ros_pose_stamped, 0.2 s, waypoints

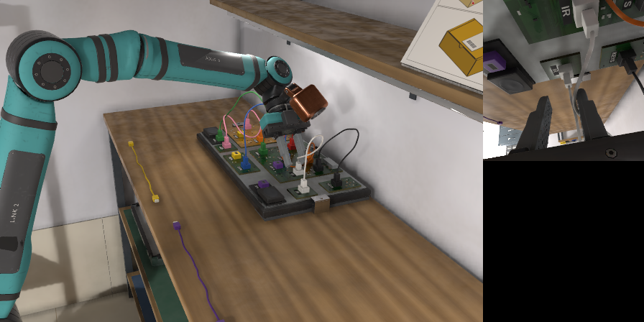R 739 -278 103, -26 -61 -75, 92 -39 0, 30. Base. Camera -136 -1011 616, 63 66 -41, 72 -69 -1
pose: {position: {x: 0.7394, y: -0.2776, z: 0.1026}, orientation: {x: 0.779, y: 0.517, z: -0.295, w: 0.196}}
gripper: {position: 0.0299}
base: {forward: 0.0000, left: 0.0000, turn_left: 0.000}

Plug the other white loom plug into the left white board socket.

pose: {position: {x: 0.7387, y: -0.2780, z: 0.1027}, orientation: {x: 0.779, y: 0.517, z: -0.296, w: 0.196}}
gripper: {position: 0.0298}
